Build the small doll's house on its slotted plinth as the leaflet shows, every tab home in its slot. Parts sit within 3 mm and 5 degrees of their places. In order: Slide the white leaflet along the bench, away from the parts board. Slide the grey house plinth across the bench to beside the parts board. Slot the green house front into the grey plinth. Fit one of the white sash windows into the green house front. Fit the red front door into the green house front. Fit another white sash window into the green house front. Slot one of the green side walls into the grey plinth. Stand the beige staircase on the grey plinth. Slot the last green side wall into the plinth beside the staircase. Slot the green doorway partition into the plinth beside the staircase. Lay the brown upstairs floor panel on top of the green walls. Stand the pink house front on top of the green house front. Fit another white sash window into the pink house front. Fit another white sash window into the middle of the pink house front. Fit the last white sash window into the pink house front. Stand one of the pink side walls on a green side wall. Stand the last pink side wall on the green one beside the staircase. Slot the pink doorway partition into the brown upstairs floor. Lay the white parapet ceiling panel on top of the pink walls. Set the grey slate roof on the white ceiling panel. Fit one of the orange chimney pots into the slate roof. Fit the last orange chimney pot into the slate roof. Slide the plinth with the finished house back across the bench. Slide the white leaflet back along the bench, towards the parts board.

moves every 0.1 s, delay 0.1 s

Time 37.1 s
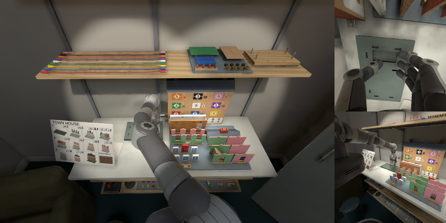C544 R478737451500600503513503401038t500468676i530529678m500529678r470529678e479635356

R500500500500468499500
R500500500500462499500e500497499
R499500500500459499500
R499499500500457499500
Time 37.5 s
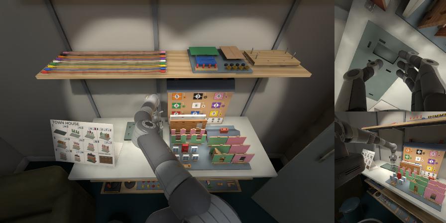C544 R478737451500600503557502418038t500468676i530530678m500529678r470529678e480633356

R500499500501457499500
R501500500500457499500
R500500500500457498500
R500500500500457498500
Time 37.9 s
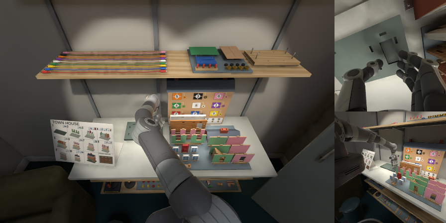C544 R478736451500600503596501472038t500468676i530530678m500529678r470530678e481631357

R500500500500457499500e502498501
R500500500500457499500
R500500500500457498500
R500499500500458498500
